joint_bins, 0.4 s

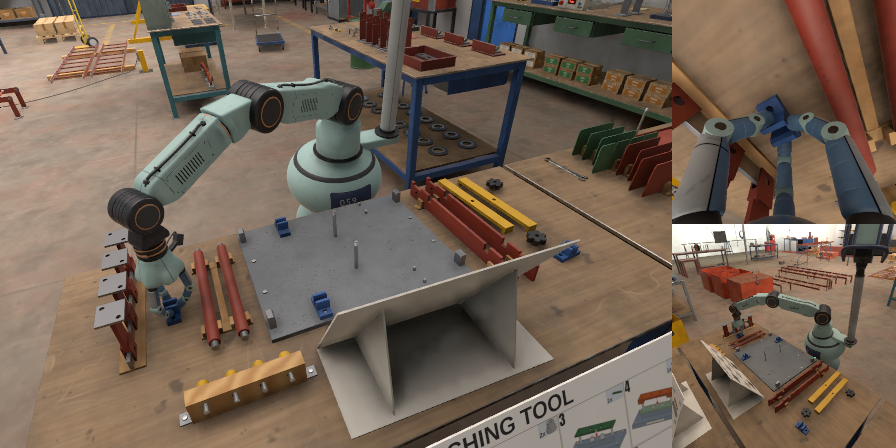R joints 55 64 43 6 68 -87, 376 -570 30, -1 0 -100, 87 50 -1, 21, tips 0 -22 146, 10 6 145, -19 12 146. Torso joints 279. Base. Camera 1090 -436 676, -76 28 -58, 37 93 -4

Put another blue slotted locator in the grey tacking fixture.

128 122 131 128 131 128 12 128 128 128 129 129 129 128 128 128 128 128 128 128
